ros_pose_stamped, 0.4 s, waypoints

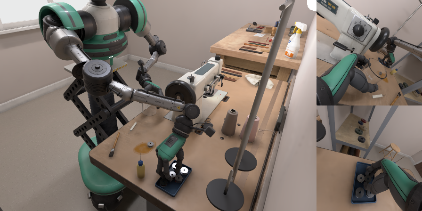R 622 -275 19, 17 -6 -98, -35 -94 0, 22, tips 14 28 124, 24 64 126, 6 65 124, -10 41 58, -21 41 52. L 359 -39 91, 33 -90 -30, -94 -34 0, 64, tips 16 -4 125, 21 -82 125, 4 -84 125, -12 -83 121, -28 -80 109. Camera 830 -685 585, -46 70 -54, 83 56 2
right_pose: {position: {x: 0.6221, y: -0.2748, z: 0.0194}, orientation: {x: 0.980, y: -0.175, z: 0.088, w: 0.016}}
right_gripper: {position: 0.0220}
right_thumb: {thumb_x: 0.0144, thumb_y: 0.0276, thumb_z: 0.1243}
right_index: {index_x: 0.0241, index_y: 0.0638, index_z: 0.1257}
right_middle: {middle_x: 0.0057, middle_y: 0.0654, middle_z: 0.1240}
right_ring: {ring_x: -0.0103, ring_y: 0.0414, ring_z: 0.0579}
right_little: {little_x: -0.0215, little_y: 0.0413, little_z: 0.0521}
left_pose: {position: {x: 0.3585, y: -0.0390, z: 0.0908}, orientation: {x: 0.660, y: -0.464, z: 0.484, w: 0.338}}
left_gripper: {position: 0.0636}
left_thumb: {thumb_x: 0.0156, thumb_y: -0.0044, thumb_z: 0.1247}
left_index: {index_x: 0.0213, index_y: -0.0822, index_z: 0.1255}
left_middle: {middle_x: 0.0041, middle_y: -0.0838, middle_z: 0.1252}
left_ring: {ring_x: -0.0124, ring_y: -0.0831, ring_z: 0.1213}
left_little: {little_x: -0.0278, little_y: -0.0798, little_z: 0.1092}

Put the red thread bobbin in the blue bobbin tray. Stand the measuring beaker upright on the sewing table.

right_pose: {position: {x: 0.6223, y: -0.2747, z: 0.0222}, orientation: {x: 0.980, y: -0.175, z: 0.089, w: 0.016}}
right_gripper: {position: 0.0263}
right_thumb: {thumb_x: 0.0144, thumb_y: 0.0261, thumb_z: 0.1243}
right_index: {index_x: 0.0242, index_y: 0.0653, index_z: 0.1259}
right_middle: {middle_x: 0.0057, middle_y: 0.0697, middle_z: 0.1252}
right_ring: {ring_x: -0.0106, ring_y: 0.0417, ring_z: 0.0579}
right_little: {little_x: -0.0209, little_y: 0.0413, little_z: 0.0518}
left_pose: {position: {x: 0.3585, y: -0.0390, z: 0.0910}, orientation: {x: 0.661, y: -0.464, z: 0.484, w: 0.338}}
left_gripper: {position: 0.0490}
left_thumb: {thumb_x: 0.0162, thumb_y: -0.0224, thumb_z: 0.1245}
left_index: {index_x: 0.0209, index_y: -0.0732, index_z: 0.1246}
left_middle: {middle_x: 0.0042, middle_y: -0.0789, middle_z: 0.1245}
left_ring: {ring_x: -0.0123, ring_y: -0.0791, ring_z: 0.1215}
left_little: {little_x: -0.0277, little_y: -0.0797, little_z: 0.1092}
